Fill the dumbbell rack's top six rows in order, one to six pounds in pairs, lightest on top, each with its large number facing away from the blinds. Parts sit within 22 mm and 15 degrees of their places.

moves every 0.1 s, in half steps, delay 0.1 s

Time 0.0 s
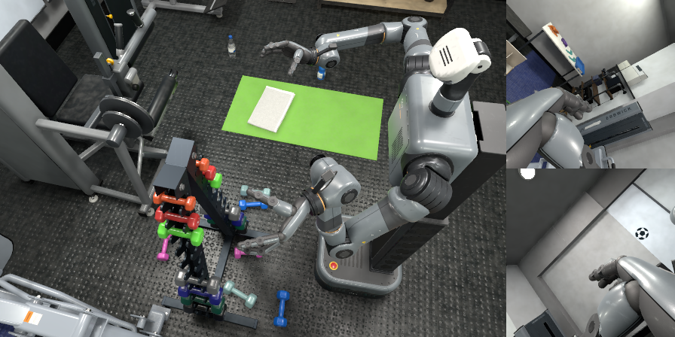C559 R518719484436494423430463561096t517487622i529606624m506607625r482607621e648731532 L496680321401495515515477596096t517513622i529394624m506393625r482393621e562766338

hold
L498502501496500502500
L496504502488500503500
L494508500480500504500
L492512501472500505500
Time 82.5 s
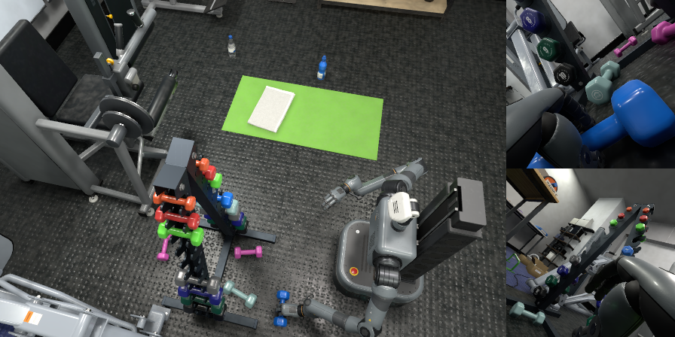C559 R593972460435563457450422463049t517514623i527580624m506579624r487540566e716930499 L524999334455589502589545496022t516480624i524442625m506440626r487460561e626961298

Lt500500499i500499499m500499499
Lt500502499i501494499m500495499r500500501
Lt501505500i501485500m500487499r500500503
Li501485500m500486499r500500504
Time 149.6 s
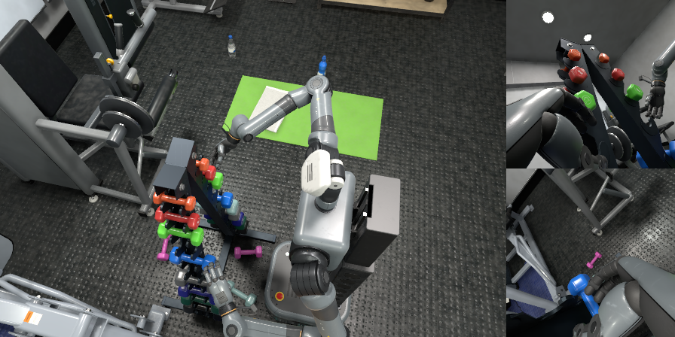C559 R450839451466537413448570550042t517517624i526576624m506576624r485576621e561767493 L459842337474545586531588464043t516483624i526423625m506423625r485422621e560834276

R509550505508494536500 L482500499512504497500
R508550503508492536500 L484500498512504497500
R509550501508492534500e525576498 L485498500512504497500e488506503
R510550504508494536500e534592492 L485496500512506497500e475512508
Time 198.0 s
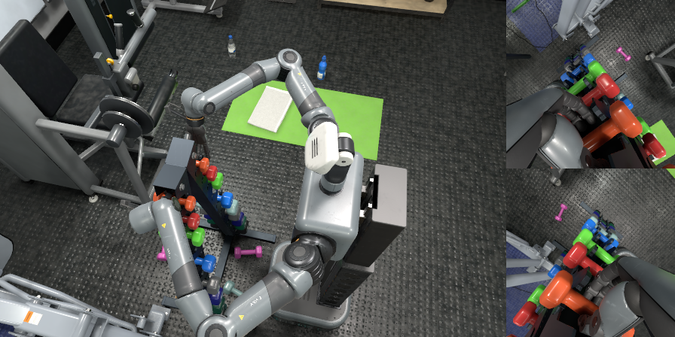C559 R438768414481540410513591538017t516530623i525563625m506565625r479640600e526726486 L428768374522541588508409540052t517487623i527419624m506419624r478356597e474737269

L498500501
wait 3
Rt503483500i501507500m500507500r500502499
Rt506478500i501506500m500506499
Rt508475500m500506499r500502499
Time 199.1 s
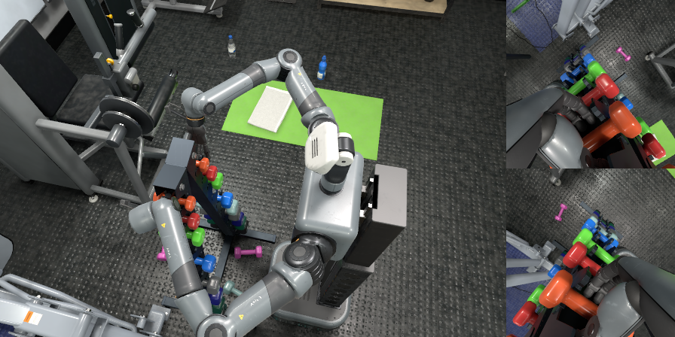C559 R438768414481540410513591538051t521507623i526573625m506575625r478645597e526726486 L428768374522541588508409540052t517487623i527419624m506419624r478356597e473737270

Rr500502498
R500500500
Rr500502498
hold
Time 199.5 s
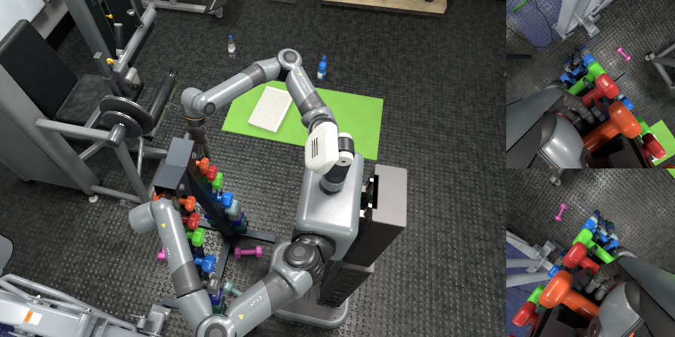C559 R438768414481540410513591538052t517512623i527581625m506581624r478645596e526726486 L428768374522541588508409540052t517487623i527419624m506419624r478356597e473737270

hold
Rr500499501
hold
R498500501r500498502
R498502501
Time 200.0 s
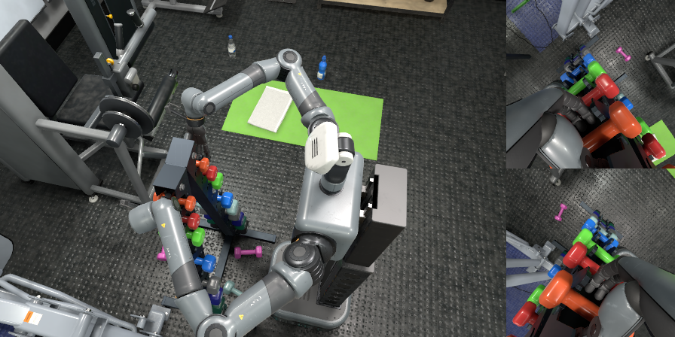C559 R438768414481540410513591538052t517512623i527581625m506581624r478645596e526726486 L428768374522541588508409540052t517487623i527419624m506419624r478356597e473737270

Rr500499501
hold
hold
R503492518 L497492482
R508484540 L491486463
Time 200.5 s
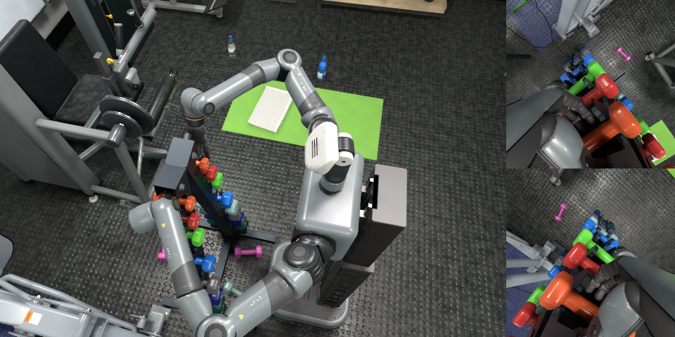C559 R438768415481540410513591538052t517512623i527581625m506581624r478644597e527726486 L428768374523541588508409540052t517487623i527419624m506419624r478356597e474737269

R515480561 L488484444
R517480577 L484486431
R511482589502498506500 L481488419501502502500
R500484589505496511500 L480498415500504506500
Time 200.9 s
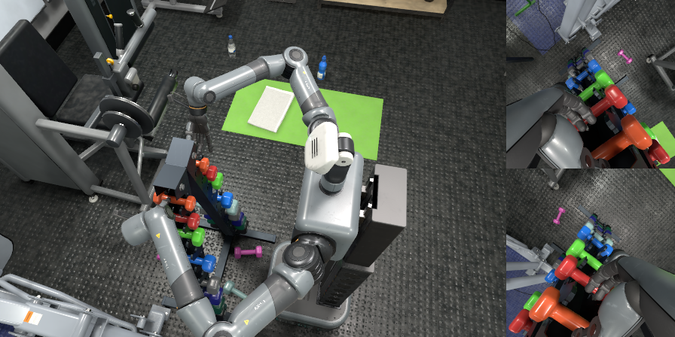C559 R440765427481540410513591538052t517512623i527581625m506581624r478644597e533725488 L425765363522541589508409540052t517487623i527419624m506419624r478356597e478735265

R477484564508492520500e514496503 L484514431498508516500
R456484534510488528500e492496497 L492532454495514524500
R443486519511488532500 L497540471496516528500
R443488519511488532500 L500542478496516528500e528492480
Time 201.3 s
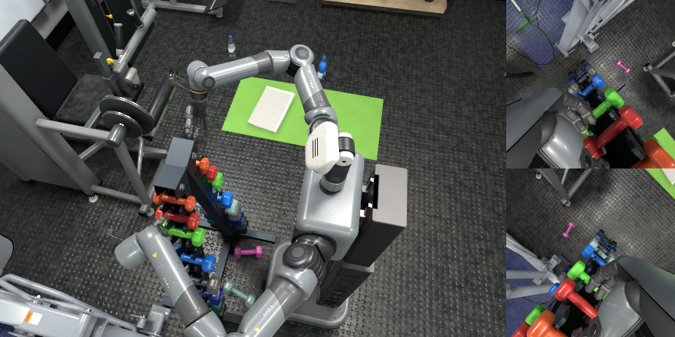C559 R434761441480542412494590544052t517512623i527581625m506581624r478644597e535725489 L422769348523545586523412540052t517487623i527419624m506419624r478356597e487734257

R447486518511488532500 L501542482496516528500
R450486516511490532500 L501540482494516528500
R454488515512490534500 L500542480495516530500
R460488512512490534500 L500540480497516529500
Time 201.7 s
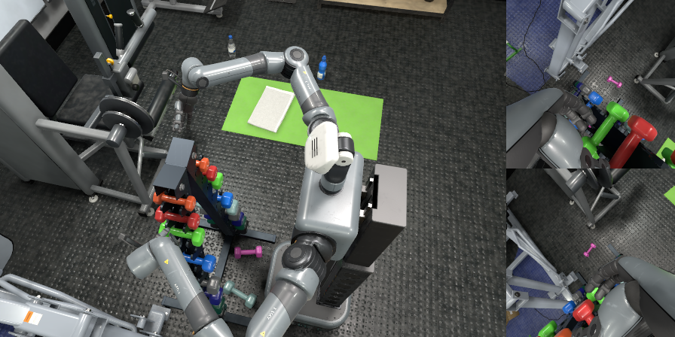C559 R423758445478545413470581550052t517512623i527581625m506581624r478644597e532726488 L422778343523553581546420539052t517487623i527419624m506419624r478356597e493733253

R464488508509490533500 L500542480496516528500
R472488505509492533500 L500542480496516528500
R480488504510492535500 L500542480497516529500
R486488504510492535500 L503542481497516529500
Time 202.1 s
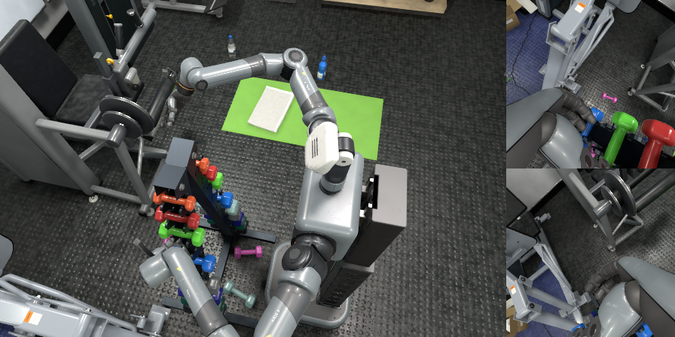C559 R415756447473546415447567553052t517512623i527581625m506581624r478644597e533728489 L422788339521560577566433533052t517487623i527419624m506419624r478356597e498732250

R490490502509492533500 L503542481497516529500
R494490500508492534500 L500542480496516528500
R496492500508494536500 L500542480494516528500
R497492499510494535500 L500542480495514530500
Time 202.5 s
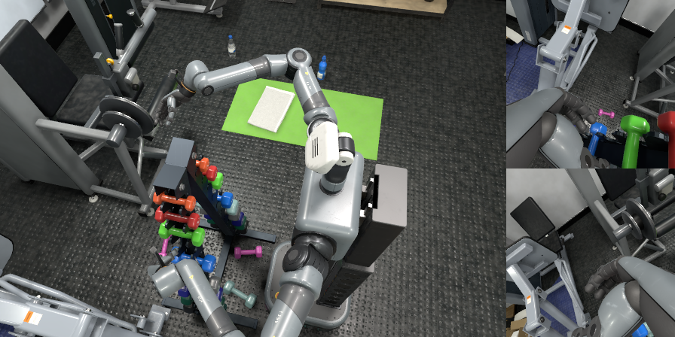C559 R413754447468544416431550553052t517512623i527581625m506581624r478644597e536729490 L422796335518565574581448526052t517487623i527419624m506419624r478356597e502732248

R502494499511494532500 L502542480497514529500
R507496497511494532500 L503540481496516528500
R514498496512494534500 L503540481496516528500
R519500494512494534500 L504538483497516529500
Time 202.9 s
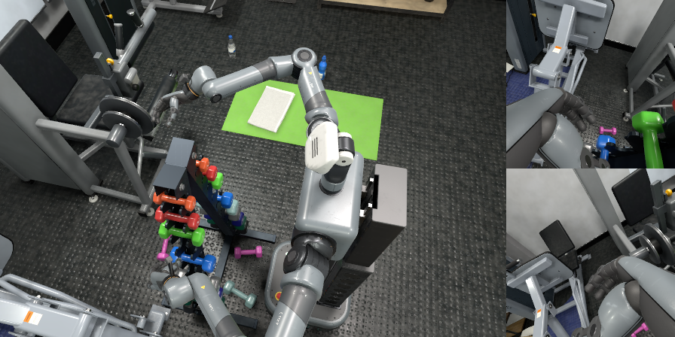C559 R413752447461542418419526553052t517512623i527581625m506581624r478644597e542730491 L422805331512571569593468517052t517487623i527419624m506419624r478356597e505733247

R524502494511494532500 L507534486497516529500
R527504493513494531500 L513528490497516529500
R528506490513494531500 L519520494496516528500
R529508486512492530500 L523514499496516526500
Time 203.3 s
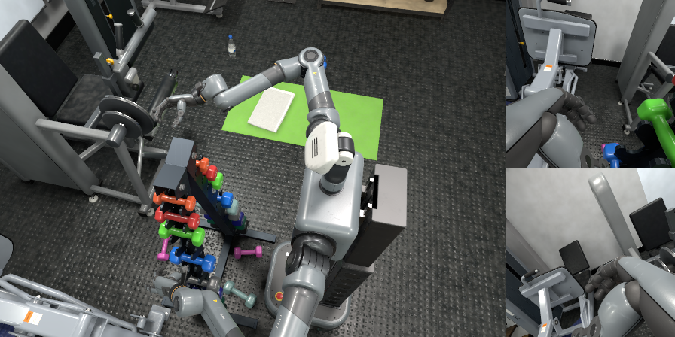C559 R418752446454540421413500550052t517512623i527581625m506581624r478644597e549732493 L424812328504574567599489506052t517487623i527419624m506419624r478356597e508737245

R533512486514492529500 L528508504496516528500
R536512492515494531500 L535504505496516528500
R543516493516494532500 L538502504497516529500
R547520493518494532500 L539498505497516529500
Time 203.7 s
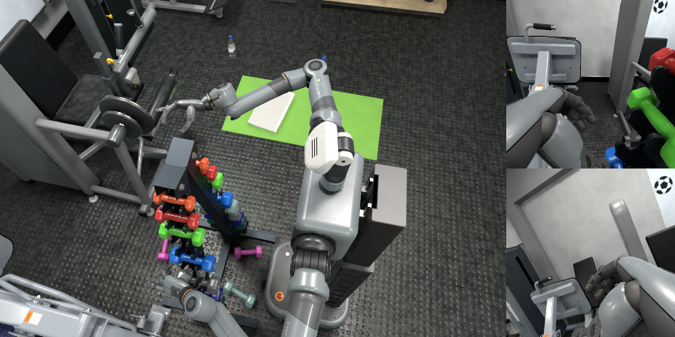C559 R426755443449538423414472543052t517512623i527581625m506581624r478644597e558754493 L431814329496577564599511492052t517487623i527419624m506419624r478356597e521751241

R551528492520496528500 L539498505496516528500
R554532488522494526500 L540498507496516528500
R556536490522494526500 L541500509496516528500
R560538488524494527500 L541498509497516529500
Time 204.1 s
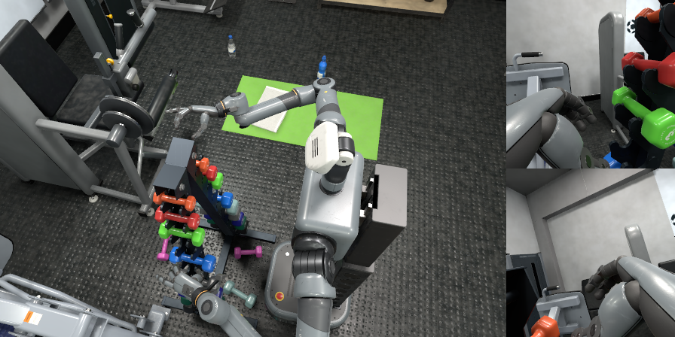C559 R437761441444539427421448533052t517512623i527581625m506581624r478644597e570771488 L439814330487577563593532480052t517487623i527419624m506419624r478356597e535763241

R562540487523494525500 L539498510497518529500
R563544485525492524500 L538498508496518528500
R566552481526490522500e561540459 L538498508496516528500
R568558480527492519500 L538498508496516528500e561546531
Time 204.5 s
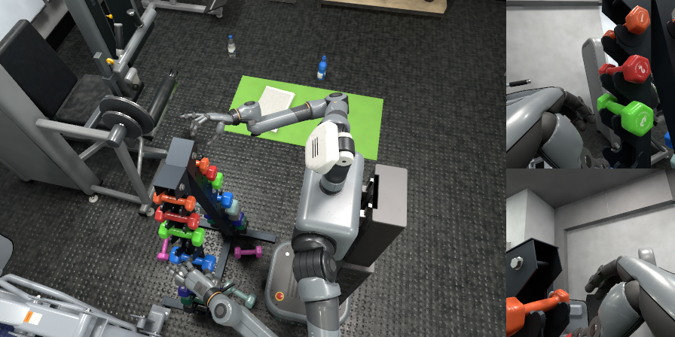C559 R451770438439542432431429518052t517512623i527581625m506581624r478644597e583782480 L447813332479575562580550467052t517487623i527419624m506419624r478356597e549774246

R570568480530492516500 L541498509496516528500
R570570480531490513500 L541500509498518527500
R571574477531490511500 L541498509498518527500
R569576478530492509500 L538498508496516528500
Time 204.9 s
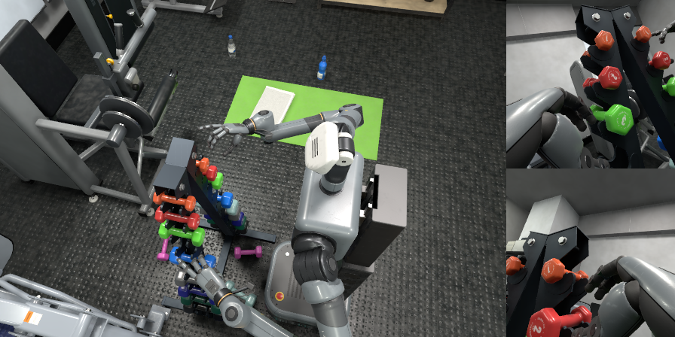C559 R464783435438548438439421500052t517512623i527581625m506581624r478644597e594784472 L454813334472572564566563458052t517487623i527419624m506419624r478356597e558780252

R567576479530492509500 L538500508496516528500
R567576479532492508500 L538498508496518528500
R562572478529492507500 L536498509496516526500
R556564479524492505500 L531500507497514523500
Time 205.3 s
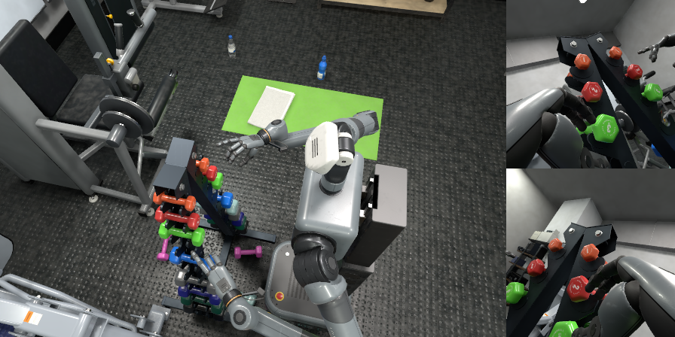C559 R478800431436557448446419478052t517512623i527581625m506581624r478644597e607783463 L463812335465567566545573449052t517487623i527419624m506419624r478356597e567785258

R543552484519494503500 L524500505499512518500
R533538491514496503500 L517500504498508512500
R517522495509498501500 L510500502499504507500
R506508498
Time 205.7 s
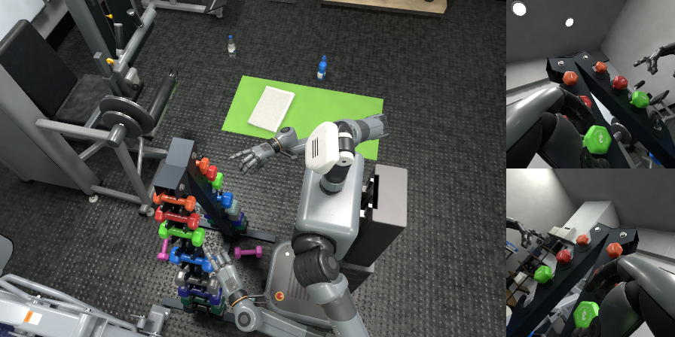C559 R488811427436562455450421464052t517512623i527581625m506581624r478644597e614781457 L468812337461563567530578445052t517487623i527419624m506419624r478356597e571786261

hold
hold
R500502500 L500502500
R500506500e500510496 L500506500e500508500
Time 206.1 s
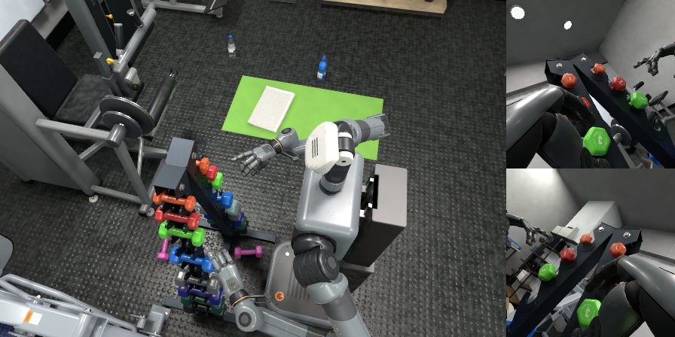C559 R489812427436563455450422462052t517512623i527581625m506581624r478644597e614781457 L468812337461562567529578444052t517487623i527419624m506419624r478356597e572786262

R500512500e500518496 L500512500e500516500
R500520500e500524500 L500520500e500524500
R500528500e500530500 L500528500e500530500
R500536500e500538500 L500536500e500538500
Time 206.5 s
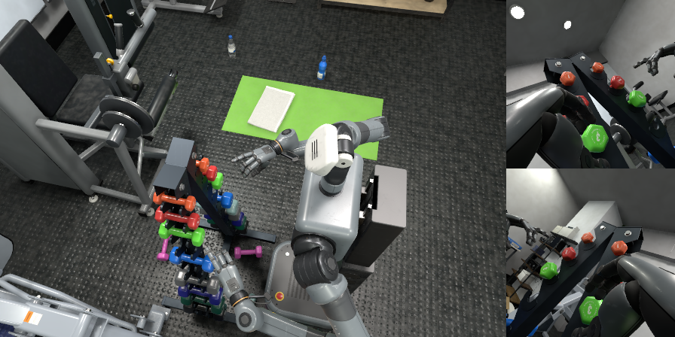C559 R489816427436563455450422462052t517512623i527581625m506581624r478644597e614786456 L468816337461563567529578444052t517487623i527419624m506419624r478356597e572791262

R498542501e498542501 L500542500e498542501
R500550500e497546499 L500550500e499546503
R500552500e497546499 L500554500e499546503
R500550500e499546498 L500550500e498546501
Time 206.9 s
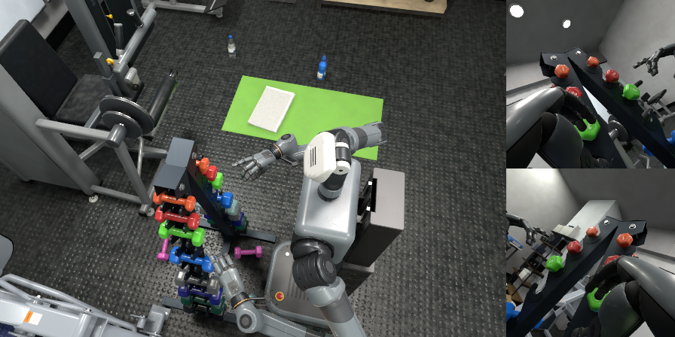C559 R489826427436563455450422462052t517512623i527581625m506581624r478644597e614795456 L468826337461562567529578444052t517487623i527419624m506419624r478356597e572800262

R500546500e499546498 L500546500e498544501
R500540500e500542500 L500538500e499542498
R500542500e500542500 L500542500e500544500
R500542500e501542502 L500542500e500542500
